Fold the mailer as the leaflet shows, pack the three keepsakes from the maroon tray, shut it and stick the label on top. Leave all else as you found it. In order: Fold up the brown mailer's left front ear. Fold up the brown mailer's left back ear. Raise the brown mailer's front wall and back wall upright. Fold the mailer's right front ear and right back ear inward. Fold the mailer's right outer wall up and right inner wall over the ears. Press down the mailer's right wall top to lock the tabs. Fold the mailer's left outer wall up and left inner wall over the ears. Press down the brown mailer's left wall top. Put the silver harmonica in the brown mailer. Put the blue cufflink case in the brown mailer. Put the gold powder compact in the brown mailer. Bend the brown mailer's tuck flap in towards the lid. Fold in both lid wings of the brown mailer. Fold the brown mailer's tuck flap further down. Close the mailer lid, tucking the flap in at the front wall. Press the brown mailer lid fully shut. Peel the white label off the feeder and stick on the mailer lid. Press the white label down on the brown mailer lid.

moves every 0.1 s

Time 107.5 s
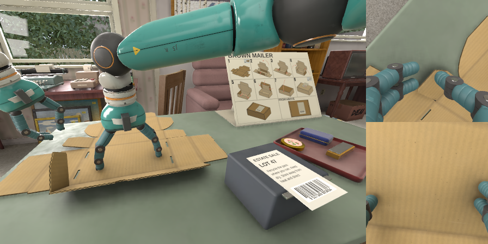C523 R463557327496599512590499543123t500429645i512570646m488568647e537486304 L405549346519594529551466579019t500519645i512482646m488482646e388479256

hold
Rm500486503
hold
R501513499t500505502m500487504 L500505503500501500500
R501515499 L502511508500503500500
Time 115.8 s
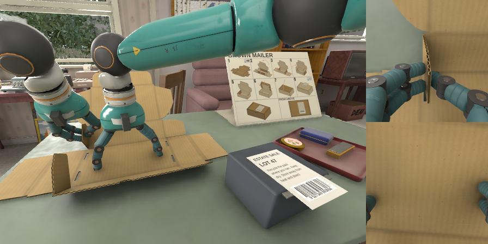C523 R462557327495599511590500544126t500427645i512570646m488573646e537486305 L432547337486584552597500526000t500509644i512491645m488493644e390469259

L498495507496500499500t500498499i500500499m500502499
Rm500481505 L498499505497500499500t500499500i500499500m500501499
Rt500512504m500480505 L498501504497500499500t500503499i500496500m500497499
L499501504
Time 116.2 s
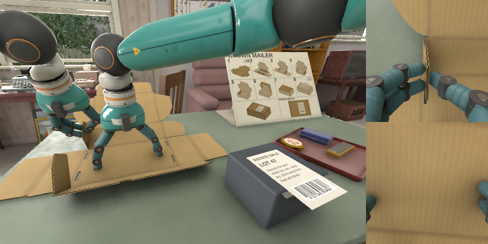C523 R462557327495599512590500544126t500427645i512570646m488573646e537486305 L432545339488587548597500526003t500510643i512489644m488491644e391468260

Rt500513504m500479505 L498500504498500500500t500503499i500498500m500497499
Rm500479505 L498501503t500504501i500498501m500497501
Rt500514504m500478505 L499500503498500499500t500508503i500494502m500492503
L498491501498499498500t500508503i500493502m500492503
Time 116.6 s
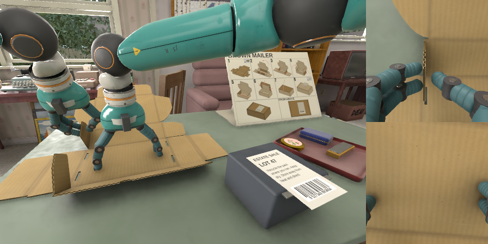C523 R462557327495599512590500544126t500427645i512570646m488573646e537486305 L431545340488588546597500525010t500514643i512486645m488488644e392468260

Rt500515504m500477505 L496482498498498497500t500507502i500493501m500492502
Rm500476505 L491479493496495492500t500505501i500495501m500494501
L486480489494491487500t500504500i500496500
Rt500516504m500475506 L481483485492487483500t500504500i500496500m500496500
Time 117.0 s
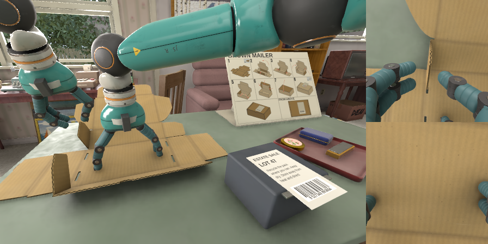C523 R462557327495599511590500544126t500427645i512570646m488573645e537486305 L428535336495591540594490533028t500523646i512478647m488478646e386463256

L478488482490484479500t500504500m500496500
Rm500474506 L476495480488481476500t500504500i500496500m500496500
Rt500517504m500473506 L477500478487478474500t500504500i500496500m500496500
L479503478487476475500t500503500m500496500
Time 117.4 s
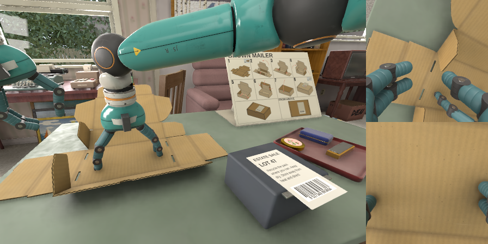C523 R462557327494599511590500544126t500427645i512570646m488573645e538486305 L420532328515595528577471557036t500527646i512474647m488474646e377463245

Rm500472506 L482504479486475476500t500504500i500496500m500496500
Rt500517504m500471506 L486506481486475477500
L489507482485475478500t500504500i500496500m500496500e490506482
Rt500517504m500470506 L494508484484474479500e492505485
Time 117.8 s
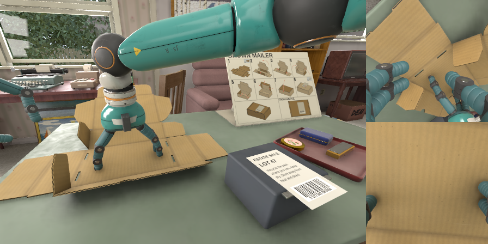C523 R462557327494599511590500544126t500428645i512570646m488573646e538486305 L413533317543588519531466589045t500532646i512470647m488470646e371467235

L500508486483474480500i500497500
Rm500469506 L505510487483476482500
Rt500517504 L508508490484479485500t500501500i500499500
L509507492486482488500
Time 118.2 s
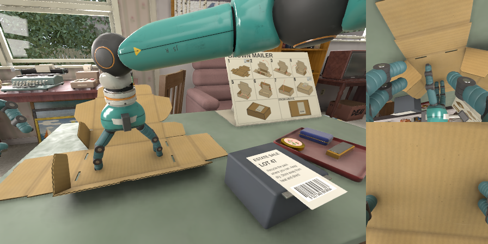C523 R462557327494599511590500544126t500428645i512570646m488572646e538486305 L415536311560579517489488599049t500534646i512467647m488468646e369469231

Rm500468506 L508506494489486490500
L505504497494492494500
Rm500467506
hold
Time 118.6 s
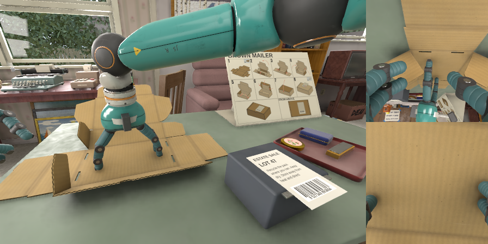C523 R462557327495599511590500544126t500428645i512570646m488572646e538486305 L417537309565574518474499597050t500534646i512467647m488468646e368471229

Rt500517504m500467506
Rm500467506 Lt500501500m500499500
Rt500518504 Lt500511502i500489502m500489502
Rm500466506 Lt500535499i500466500m500465500
Lt500554489i500450492m500445490
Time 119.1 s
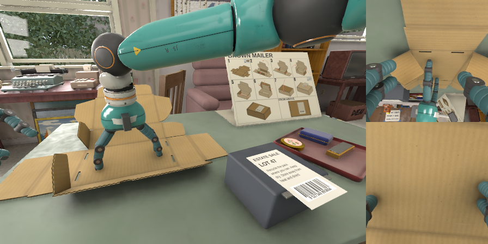C523 R462557327495599511590500544125t500429645i512570646m488571646e537486305 L417537309565574517475499597095t500557647i512445649m488445649e368471229

Lt500553480i500445481m500446482
Rm500466505 Li500462482m500465483
Rt500517504 Lt500517488i500480487m500482488
Lt500506494
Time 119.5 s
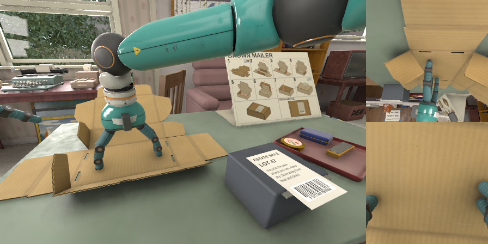C523 R462557328495599511590500544124t500429645i512570646m488571647e537486305 L417537309565574517475499597126t500600629i512400630m488400630e368471229

Rm500466505 Lt500504495
Lt500501498
Rm500466505 L500503502
L504512502500497500500
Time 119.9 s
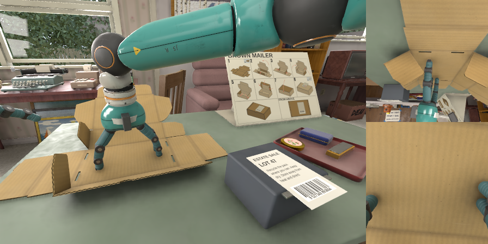C523 R462557328495599512590500544124t500429646i512570646m488570647e537486305 L418538309564574518474499597126t500602625i512399630m488398629e368471229

Rt500516504 L508522503502495501500
L512530504503493502500
L515534505503491502500
L518533506502491503500
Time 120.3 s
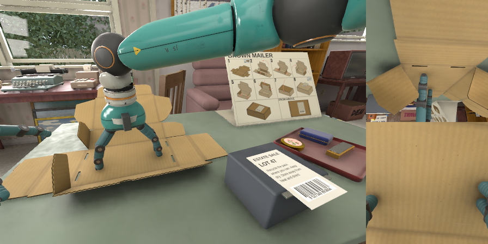C523 R462557328495599512590499544124t500429645i512570646m488570647e537486305 L424551311560575528463495593126t500602625i512399630m488398629e368475229

Rm500466505 L519528507501493503500
L519520507500494502500
L519514507498495502500
L517508507498497501500e509496517
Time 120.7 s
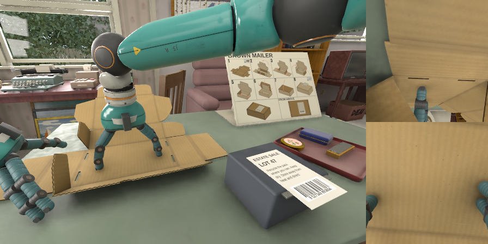C523 R462557328495599512590499544124t500429646i512570646m488570647e537486305 L433559313555577532456494589126t500602625i512399630m488398629e371477235

L513504508498498500500
L506502510496498497500
L502500514495499494500
Rt500515504m500466504 L501499519494499491500
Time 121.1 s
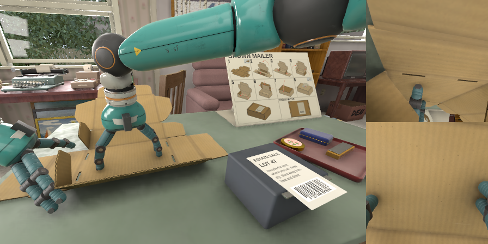C523 R463557328495599512590499545124t500429646i512570646m488570647e538486305 L435559317559576528455502590126t500602625i512399630m488396627e374479240

L501500522493500490500
L504501522492503492500m500503502
L507501520493506493500m500504503
Rt500514504m500468504 L511501517496508495500
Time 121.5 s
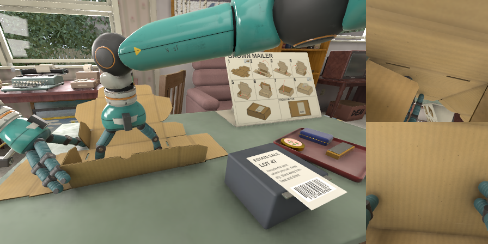C523 R463557328495599512589499545122t500430646i512570646m488568647e538486305 L436559324570570514466516593126t500602625i512399630m488397628e382488247

L513501513498508497500
Rm500470504 L511502508498505499500m500503502
Rt500512503 Lt500496504i500503502m500502502
Rt500510502m500471504 L506500503499499499500t500492506i500506505m500506505
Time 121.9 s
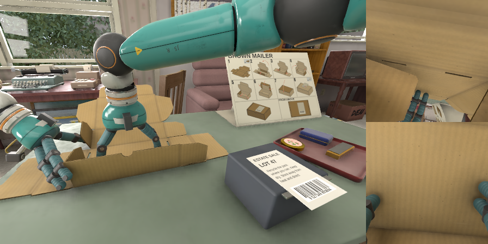C523 R463557328495599512590500544120t500431647i512570646m488567647e538486305 L438559326572569509473515595126t500602625i512401631m488396627e387490252

Rm500472504 L506498502501498497500t500484511i500513509m500513510
Rt500509502m500472505 L507495501503498497500t500474515i500520512m500522515
Rt500508502m500473505 L507493499504499497500t500474514i500519510m500523515
Rt500507502m500473505 L508492499505499496500t500473513i500520507m500528515
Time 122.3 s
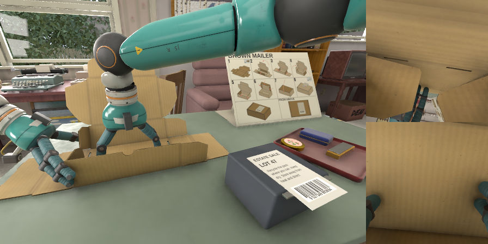C523 R463556328495599512590500545120t500432646i512570646m488568647e538486305 L438557325574565515471511595126t500587636i512417641m488407635e384490249

Rt500506502m500473505 L509492500505499496500t500477511i500518506
Rt500505502m500474505 L508491500505499496500t500481508m500515506
Rt500504502 L508490500505499495500t500483508i500516506m500509504
Rt500503501 L507490500506499494500t500489505i500510504m500503501
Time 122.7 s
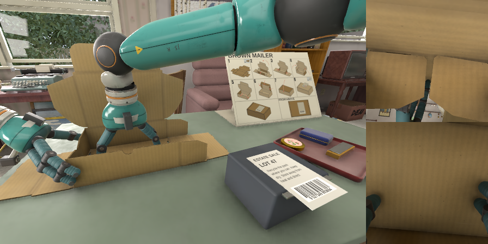C523 R463556328495599511589500545120t500432647i512570646m488568648e538486305 L438555324577561520471506595126t500582639i512421642m488418640e381492244

Rt500502501m500475504 L506489500506499494500t500493504i500507503m500499500
Rm500476504 L505490500505499495500t500497502i500505502m500495498
Rt500501500m500477504 L504492500504500496500t500500501i500503502m500494497
Rt500501500m500478504 Lt500501500i500500501
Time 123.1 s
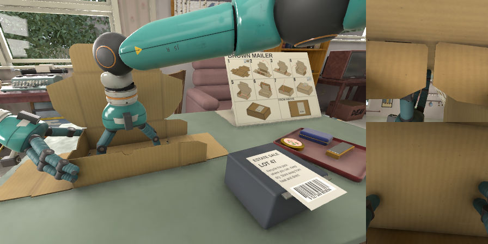C523 R463556328495599512589499545120t500431646i512570646m488567648e538486305 L440551323581553524470501595126t500587638i512420642m488412637e379494241

Rt500501500 Lt500501500i500499500
Rt500500501m500479504 Lt500500499i500499499
Rt500499500m500480504 Lt500500499i500498499
Rm500481504
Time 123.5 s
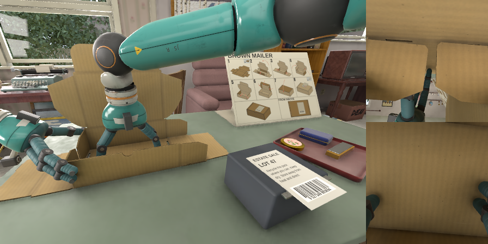C523 R463556328495599512589499545121t500431646i512570646m488567648e538486305 L440551323581553525470501596126t500590635i512416640m488409636e379494241

Rt500498500 Lt500497502i500503501m500501500
Rt500498500m500482504 Lt500491506m500506504
Rm500483503 Lt500486508i500511504m500509505
Rt500498499m500484503 L500500501500499500500t500476510i500520507m500516508
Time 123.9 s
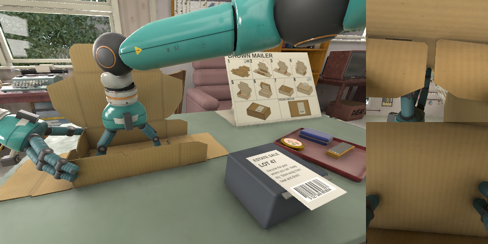C523 R463556328495599512589499545121t500430646i512570646m488567648e538486305 L440551324581553525470501595126t500587638i512419641m488412637e379494240

L502501502t500475510i500523508m500517508
Rt500498499m500485504 L503502501t500480508m500510505
L504503501500500500500t500480507i500523507m500509504
Rm500486504 Lt500475509i500527508m500512505
L503503501t500474508i500530508m500513505
Li500531508
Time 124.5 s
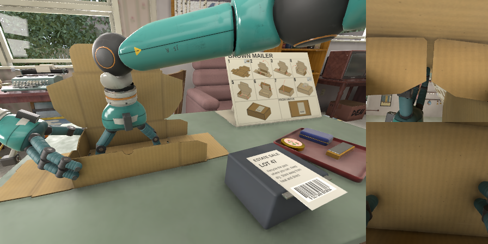C523 R463557328495599512589499545123t500429645i512570646m488568647e538486305 L440550324581553526469501595126t500582640i512421642m488419640e379493240

Rm500486503 Li500532508m500511505
Rm500487503 Lt500474509i500533509
Rt500499500 L503504501
Rm500488503 Lt500475509i500534509m500510505
Li500535508m500509504
Rm500489503 L503504501i500536508
hold
Rt500498500i500501500m500491503 Li500537508m500508503
R501511498t500498501i500502500m500493504
R503503499499501501500t500499501 Lt500475508i500539508m500506503
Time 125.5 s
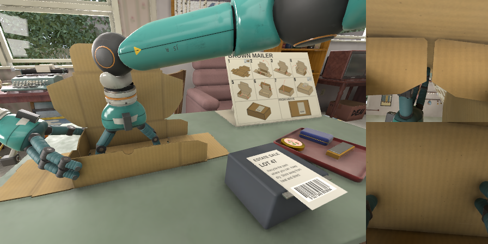C523 R463556328495599512589499545125t500428646i512572646m488569648e538486305 L440550324581553525469501595126t500583640i512422643m488419640e379493240

R506489500499503501500t500499500i500503500m500496503
R508472503499505501500m500498502
R511458506500507501500t500495498i500504499m500509497 Lt500477508i500540508m500505502
R516454506499509501500t500496499i500501500m500509496
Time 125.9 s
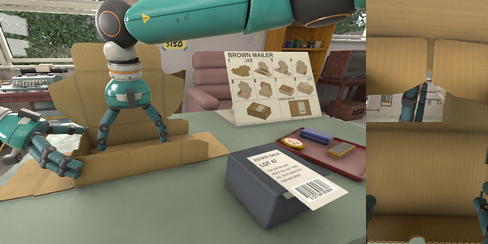C523 R467545328495599511592500539126t500427646i512575646m488568650e542480307 L441550324581553525469501595126t500582639i512422643m488418640e379493240

R525458507497511501500t500493497i500504498m500512494
R534467508495513502500t500498500i500500499m500505498
R543478509493516504500t500494497i500505497m500508496
R550488509491518505500t500500499i500501500m500501500
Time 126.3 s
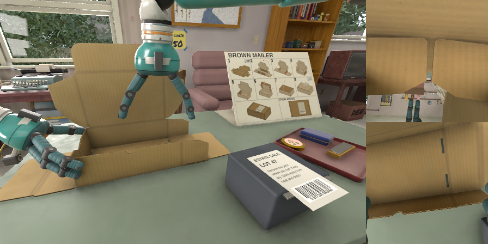C523 R484529332492600505599507515126t500420643i512579644m488579644e558472309 L441550324581553526469501595126t500583639i512422643m488419640e379493240

R553494511489521505500t500494496i500507496m500506496
R553497513489524506500t500501500i500499500m500499500
R550499514489528506500t500493495i500506495m500507495 L499504499m500503502
R547500516489531506500t500501500i500499500m500500499
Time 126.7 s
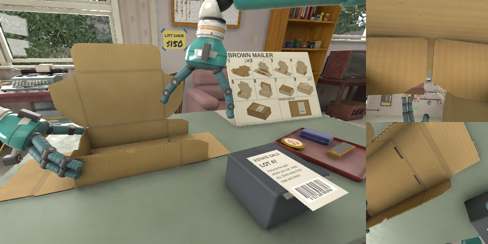C523 R506527338481598493595516474126t500416640i512582641m488583642e580473305 L441550324581553526469501595126t500583639i512422643m488418640e379493240

R539503517489533506500t500492495i500508495m500508495
R529505516488534505500t500498499i500503499m500502499
R517508515487535504500t500492494i500508494m500508494
R506510513487535504500t500495496
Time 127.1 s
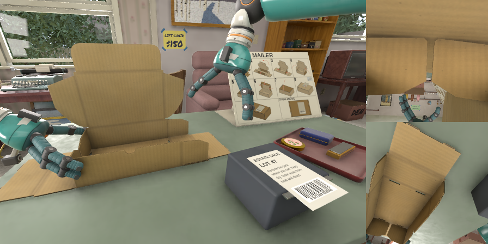C523 R517528344470595488572515432126t500412637i512587639m488587639e591475301 L441550324581553526469501595126t500583639i512422643m488418640e379493240

R497515510488532503500
R491518508488528502500
R488522504491521501500
R488525501494513500500
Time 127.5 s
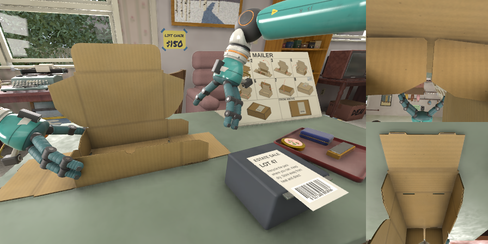C523 R513537347460591487535501406126t500408634i512591635m488591635e589480301 L441550324581553526469501595126t500582639i512422643m488418640e379493240

R489528499497507500500 Lt500478508
R490530498
R491526497
R492521497
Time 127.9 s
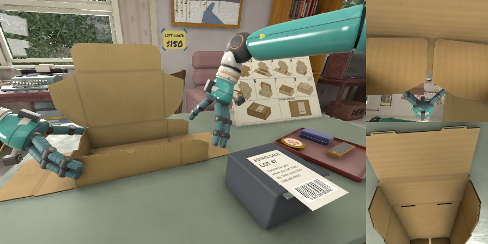C523 R509548347460591487531500405126t500408634i512591635m488591635e585486301 L441550324581553526469501595126t500583639i512422643m488418640e379493240

R496513499 Lt500479507i500539508
hold
hold
R483502497500498500500t500502502i500499502m500498502 Lt500479508m500505502
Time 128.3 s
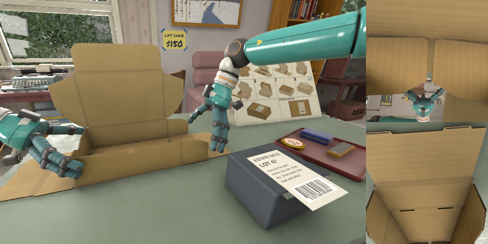C523 R507551347460591487531500405126t500408634i512591635m488591635e584488301 L441550324581553525469501595126t500583639i512422643m488418640e379493240

R468503495500496500500t500504503i500497502m500497502
R475502496t500503502i500498502
R491500499t500510507i500490507m500490507
Rt500499500i500489508m500489508
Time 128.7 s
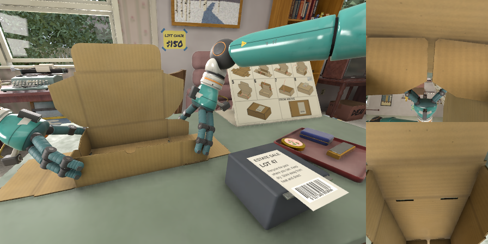C523 R499551345460591486534500406126t500414639i512585640m488585640e577489303 L441550324581553525469501595126t500583639i512423643m488419640e379493240

R499500500t500498499i500487508m500489508
Ri500487505m500503498
R499500500i500487503
R499500500t500504502i500496501m500502498
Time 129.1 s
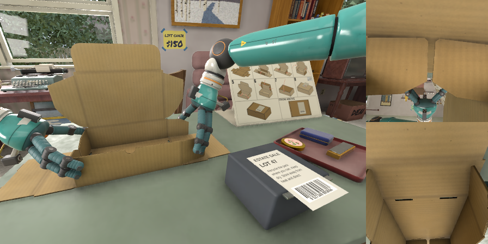C523 R499551345460591485534500406126t500411637i512570646m488585640e577489303 L441550324581553526469501595126t500583639i512423643m488419640e379493240

R499500500t500516508i500494503m500483508
R498499500t500528511i500484505m500471511
Rt500533510i500473506m500467510
Rt500525506i500480504m500474505
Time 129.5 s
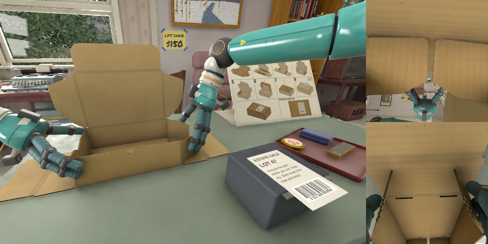C523 R498550345460591485534500406100t500439648i512552652m488560650e577488303 L441550324581553526469501595126t500584639i512423643m488419640e379493240

R499501499t500524504i500482501m500473502
Rt500522503i500485497m500475498
R499500500t500520501i500487497m500481498
R498499500t500518496i500489496m500485496
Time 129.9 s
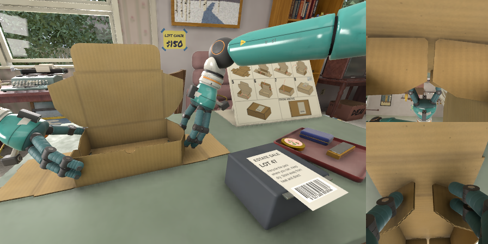C523 R498550344460591486534500406055t500462651i512534649m488536650e577488303 L441550324581553526469501595126t500584639i512423643m488419640e379493240

Rt500526488i500478491m500476491
Rt500517490i500492495m500491495
R499500500t500500496i500505499m500503499
R498499500t500485502i500517502m500515502
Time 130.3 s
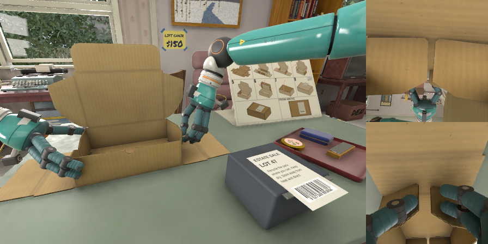C523 R497550344460591485534500406032t500477642i512526645m488526645e577488303 L441550324581553526469501595126t500584639i512423643m488419640e379493240

Rt500478503i500518502m500518502
Rt500482502i500514501m500514501
R499500499
Rt500507501i500492501m500492501
